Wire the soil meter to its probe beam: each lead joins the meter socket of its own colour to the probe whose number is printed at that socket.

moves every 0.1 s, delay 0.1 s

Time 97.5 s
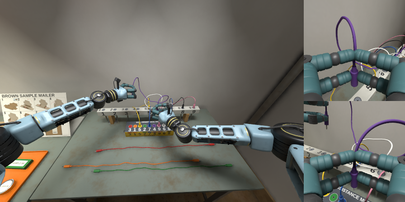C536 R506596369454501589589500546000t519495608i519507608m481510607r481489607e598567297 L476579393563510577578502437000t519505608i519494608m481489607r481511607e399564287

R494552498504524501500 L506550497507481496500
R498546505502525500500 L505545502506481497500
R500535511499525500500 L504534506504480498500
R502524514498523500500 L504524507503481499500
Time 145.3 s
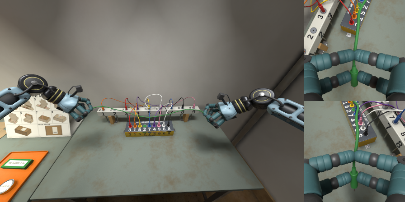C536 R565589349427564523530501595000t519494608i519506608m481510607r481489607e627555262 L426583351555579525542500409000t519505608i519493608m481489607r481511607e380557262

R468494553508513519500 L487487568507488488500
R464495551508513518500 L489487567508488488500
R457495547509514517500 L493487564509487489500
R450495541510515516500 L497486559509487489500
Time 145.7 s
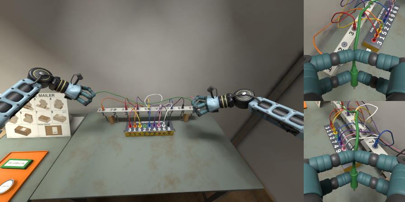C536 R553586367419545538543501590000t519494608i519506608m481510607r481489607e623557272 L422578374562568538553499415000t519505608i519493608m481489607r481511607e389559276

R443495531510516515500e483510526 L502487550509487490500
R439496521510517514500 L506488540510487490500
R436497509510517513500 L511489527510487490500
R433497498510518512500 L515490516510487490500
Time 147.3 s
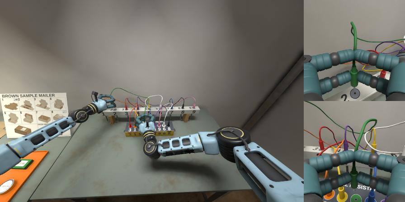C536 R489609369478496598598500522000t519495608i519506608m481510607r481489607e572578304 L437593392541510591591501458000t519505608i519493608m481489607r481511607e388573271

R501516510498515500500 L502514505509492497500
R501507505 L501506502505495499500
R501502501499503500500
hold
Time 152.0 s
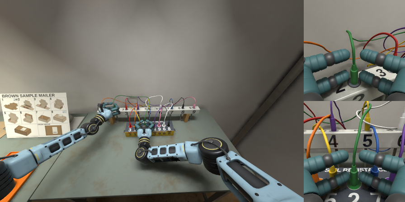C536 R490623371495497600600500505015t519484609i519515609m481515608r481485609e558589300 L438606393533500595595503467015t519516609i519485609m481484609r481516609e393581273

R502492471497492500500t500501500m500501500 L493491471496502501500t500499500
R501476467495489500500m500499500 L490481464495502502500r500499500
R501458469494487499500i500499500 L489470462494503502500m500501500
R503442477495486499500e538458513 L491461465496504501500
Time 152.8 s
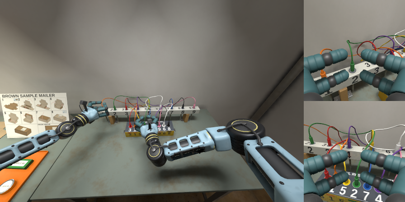C536 R493599357470507595595500530016t519484609i519516609m481516609r481483610e578570305 L431590373539508592592501460016t519516609i519483609m481484609r481516609e380567256

R559469482497486499500r500490502 L493483456498507501500
R565479482498486499500i500507502m500507502 L494491456497507501500i500493502m500493502r500507502
R567486483499486500500 L493497458496507501500
R567490483500486500500t500499500 L493501458496507502500
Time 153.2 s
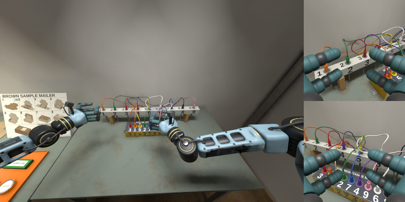C536 R515589351453511588588500547037t519473612i519526612m481527612r481473612e611555289 L427584357547512588588501453038t519528612i519473612m481473612r481527612e375557239

R567493483500486501500i500501500 L493503459496507502500
R564494483500486500500 L494503460496506502500
R560496484498487498500 L494503463496506502500
R551499488495490495500 L495503470496506502500
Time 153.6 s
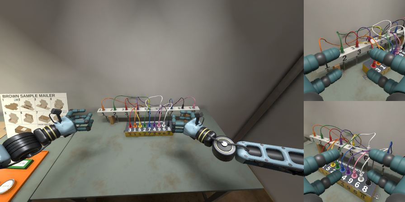C536 R536586345440511579580501561038t519473612i519527612m481527612r481473612e628557259 L425585343552517584585501447038t519528612i519473612m481473612r481527612e375548229

R539500491492493493500 L496502477496506502500e505481488
R523499495 L498502486497505501500
R510498497
hold
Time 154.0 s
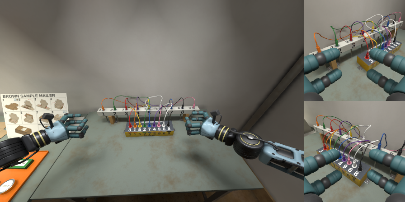C536 R545586344436520574576500565038t519473612i519527612m481527612r481473612e630557248 L424586338556520580582500443038t519528612i519473612m481473612r481527612e376543226

hold
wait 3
L500500499
R499499499 L499501499
hold
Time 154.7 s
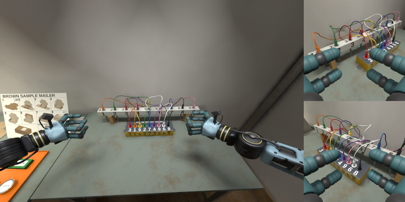C536 R546586343436520574576500565038t519473612i519527612m481527612r481473612e630557247 L424586338557521580581500442038t519528612i519473612m481473612r481527612e377542226

hold
hold
hold
hold
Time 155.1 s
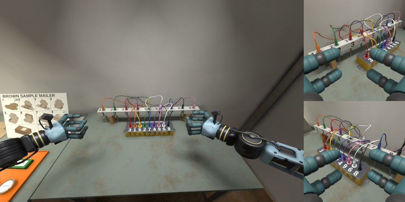C536 R545586343436520574576500565038t519473612i519527612m481527612r481473612e630557247 L424586337557521580581500442038t519528612i519473612m481473612r481527612e377542226

hold
hold
hold
hold
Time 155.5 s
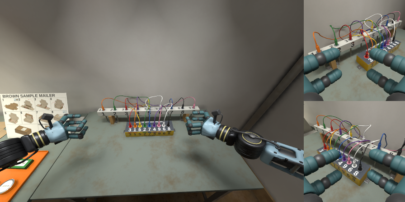C536 R545586343436520574576500565038t519473612i519527612m481527612r481473612e630557247 L424586337557521580581500442038t519528612i519473612m481473612r481527612e377542226

done
